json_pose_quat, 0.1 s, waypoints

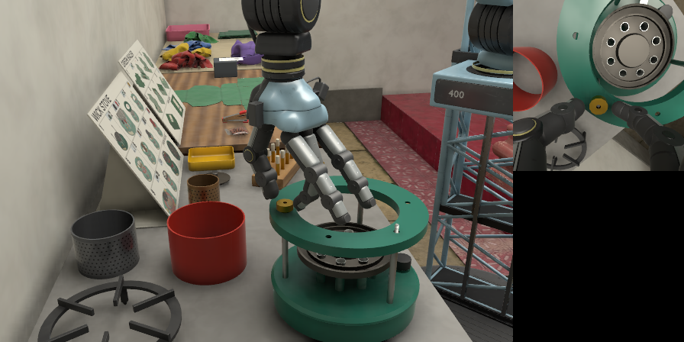R 771 -66 211, 0 1 -100, 2 100 1, 35, tips 0 -31 176, 30 124 157, 0 28 178, -30 124 157. Base. Camera 1301 381 540, -66 -64 -39, -68 73 -3
{"arm": {"position": [0.771, -0.066, 0.211], "rotation": [0.003, -0.011, -1.000, -0.007], "gripper": 0.035, "thumb": [0.000, -0.031, 0.176], "index": [0.030, 0.124, 0.157], "middle": [0.000, 0.028, 0.178], "ring": [-0.030, 0.124, 0.157]}, "base": [0.000, 0.000, 0.000]}

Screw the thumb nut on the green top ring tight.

{"arm": {"rotation": [0.003, 0.114, -0.994, -0.007], "ring": [-0.030, 0.124, 0.158]}}
